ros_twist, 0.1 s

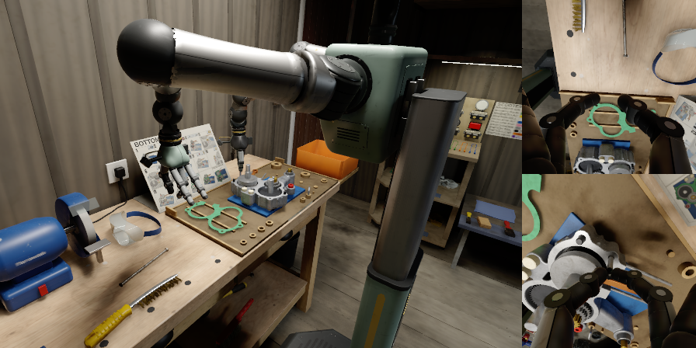R 581 -76 136, -9 2 -100, 75 -66 -7, 3, tips 0 -11 145, 23 103 129, 0 10 144, -23 103 129. L 451 367 231, 0 0 -100, 100 -1 0, 21, tips 0 20 145, 23 -101 131, 0 -18 146, -23 -102 129. Base. Camera -198 833 632, 54 -74 -40, -80 -60 4

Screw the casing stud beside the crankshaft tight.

right_twist: {linear: {x: 0.000, y: 0.000, z: 0.000}, angular: {x: 0.00, y: 0.00, z: 0.00}}
right_gripper: {position: 0.000}
right_thumb: {thumb_x: 0.000, thumb_y: 0.023, thumb_z: -0.018}
right_index: {index_x: 0.000, index_y: 0.000, index_z: 0.000}
right_middle: {middle_x: 0.000, middle_y: 0.000, middle_z: 0.000}
right_ring: {ring_x: 0.000, ring_y: 0.000, ring_z: 0.000}
left_twist: {linear: {x: 0.000, y: 0.000, z: 0.000}, angular: {x: 0.00, y: 0.00, z: 0.00}}
left_gripper: {position: 0.021}
left_thumb: {thumb_x: 0.000, thumb_y: 0.000, thumb_z: 0.000}
left_index: {index_x: 0.000, index_y: 0.000, index_z: 0.000}
left_middle: {middle_x: 0.000, middle_y: 0.000, middle_z: 0.000}
left_ring: {ring_x: 0.000, ring_y: 0.000, ring_z: 0.000}
cmd_vel: {linear: {x: 0.000, y: 0.000}, angular: {z: 0.00}}
